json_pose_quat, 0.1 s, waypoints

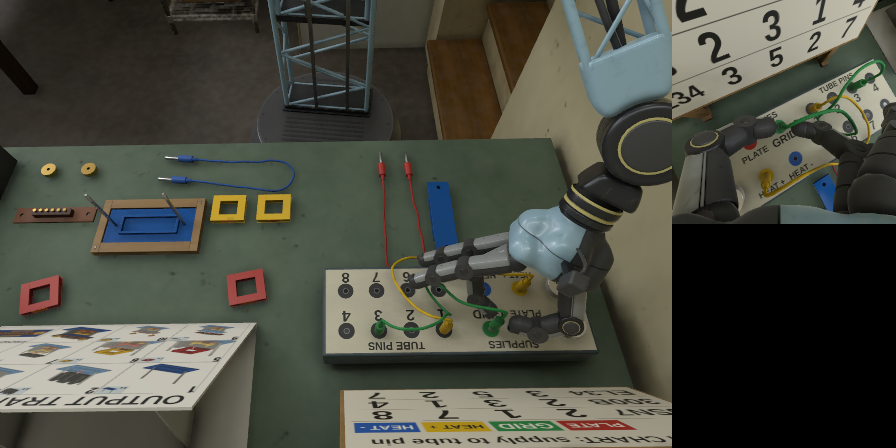R 948 388 112, 48 -29 -83, -39 -92 9, 17, tips 0 -21 158, 30 124 157, 0 19 159, -30 125 157. Camera 1130 192 678, -48 -7 -88, -11 99 -2
{"arm": {"position": [0.948, 0.388, 0.112], "rotation": [0.103, 0.939, -0.178, 0.276], "gripper": 0.017, "thumb": [0.000, -0.021, 0.158], "index": [0.030, 0.124, 0.157], "middle": [0.000, 0.019, 0.159], "ring": [-0.030, 0.125, 0.157]}}

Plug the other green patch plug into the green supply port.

{"arm": {"position": [0.948, 0.387, 0.112], "rotation": [0.102, 0.939, -0.179, 0.276], "gripper": 0.016, "thumb": [0.000, -0.019, 0.158], "middle": [0.000, 0.019, 0.160], "ring": [-0.030, 0.124, 0.157]}}
